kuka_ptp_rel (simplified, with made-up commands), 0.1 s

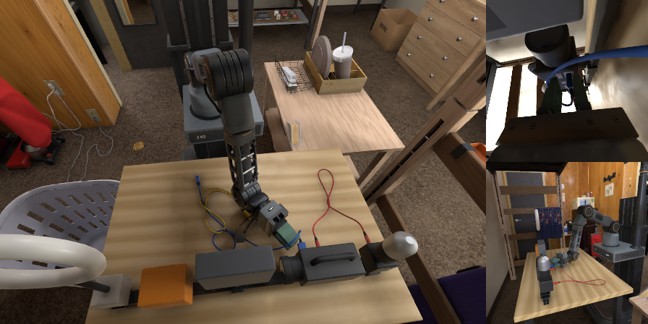R joints -10 57 107 -19 -76 -85, 625 162 69, 88 47 0, 0 0 -100, 22. Torso joints 419. Base. Camera 785 2 667, -59 11 -80, 18 98 0

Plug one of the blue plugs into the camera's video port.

PTP_REL {A1 0.47, A2 -2.75, A3 2.79, A4 -0.26, A5 0.67, A6 0.38}
